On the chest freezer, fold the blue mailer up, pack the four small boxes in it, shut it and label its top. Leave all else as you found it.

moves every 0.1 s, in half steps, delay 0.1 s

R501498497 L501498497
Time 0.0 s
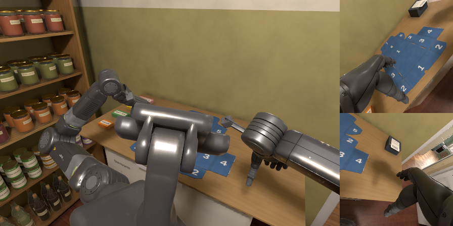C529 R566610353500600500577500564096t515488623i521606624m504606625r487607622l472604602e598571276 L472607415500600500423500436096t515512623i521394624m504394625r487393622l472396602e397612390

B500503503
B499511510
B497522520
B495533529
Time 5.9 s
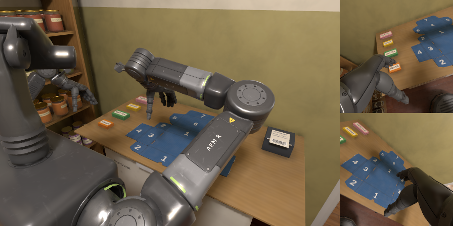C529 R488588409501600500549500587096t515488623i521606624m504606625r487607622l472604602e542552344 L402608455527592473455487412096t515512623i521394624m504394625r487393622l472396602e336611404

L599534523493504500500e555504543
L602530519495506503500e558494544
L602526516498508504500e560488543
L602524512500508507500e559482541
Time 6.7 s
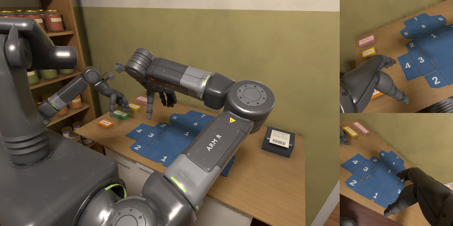C529 R488588409501600500549500587096t515488623i521606624m504606625r487607622l472604602e542552344 L440620463518592465448479417096t515512623i521394624m504394625r487393622l472396602e360607420

L570506506512504516500e550460528
L562502508514504515500e548458524
L553500509514502515500e542460518
L544498510516502514500e537462514
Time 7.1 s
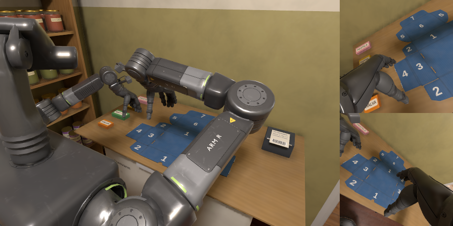C529 R488588409501600500549500587096t515488623i521606624m504606625r487607622l472604602e542552345 L453622465508595471448480417096t515512623i521394624m504394625r487393622l472396602e370600426

L535496511516502514500e533460512
L530494510515502512500e530464510
L522492510512500511500e526468507
L519494507510500508500e523472507
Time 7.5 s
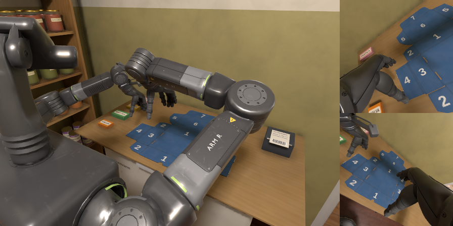C529 R488588409501600500549500587096t515488623i521606624m504606625r487607622l472604602e542551345 L460622468499598481448483416096t515512623i521394624m504394625r487393622l472396602e377592428

L513494509509500506500e517478504
L510494505508500505500e514484503
L507494503e508490502
L503496501504500502500
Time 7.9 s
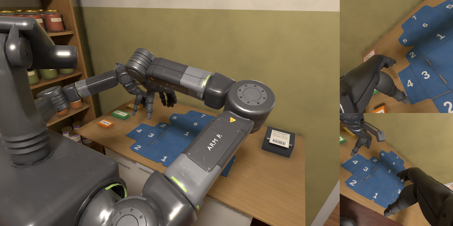C529 R488588409501600500549500587096t515488623i521606624m504606625r487607622l472604602e542551345 L463622470494599487449485415096t515512623i521394624m504394625r487393622l472396602e381588429

hold
hold
L500498496
hold
hold
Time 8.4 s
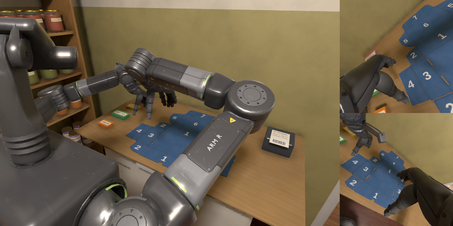C529 R488588409500600500549500587096t515488623i521606624m504606625r487607622l472604602e542552345 L463621470493599488449486415096t515512623i521394624m504394625r487393622l472396602e381587430

R498500497499500503500
R495502496500500507500
R487508494498502515500
R479512492495504522500e506508499
R469514491491506531500e506508499
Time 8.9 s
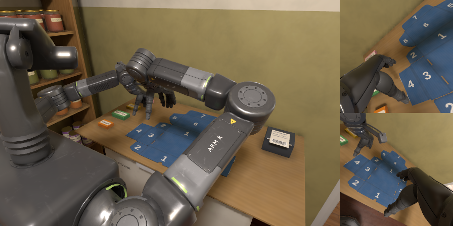C529 R487589409496600499550503587096t515488623i521606624m504606625r487607622l472604602e542553345 L463621470493599488449486415096t515512623i521394624m504394625r487393622l472396602e381587430

R461514491492508540500e510508494
R455514488489510550500e515518493
R448510485486512556500e516520492
R440502483481516564500e516526495
